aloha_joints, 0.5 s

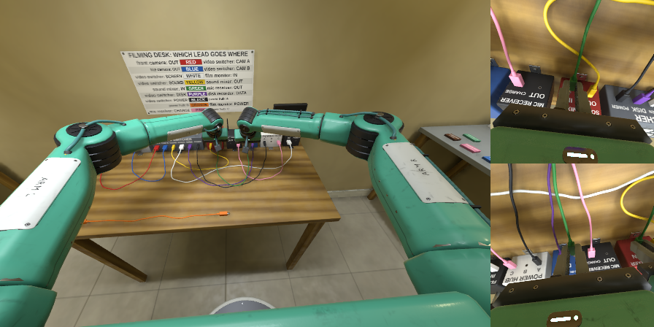R joints 92 17 -101 73 72 -67 62, 773 -58 76, 42 0 -91, 0 100 0, 11. L joints 91 14 -106 62 -102 61 -126, 821 85 55, 42 0 -91, 0 100 0, 11. Torso joints 585. Base. Head -4 43. Camera 140 -6 561, 73 -5 -69, -7 -100 0
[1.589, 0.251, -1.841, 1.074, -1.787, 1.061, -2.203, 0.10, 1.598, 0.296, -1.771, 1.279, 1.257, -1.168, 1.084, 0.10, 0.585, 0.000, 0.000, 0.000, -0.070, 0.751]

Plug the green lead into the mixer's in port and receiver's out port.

[1.568, 0.207, -1.827, 0.961, -1.762, 1.051, -2.278, 0.00, 1.596, 0.294, -1.770, 1.273, 1.259, -1.166, 1.079, 0.00, 0.585, 0.000, 0.000, 0.000, -0.071, 0.751]
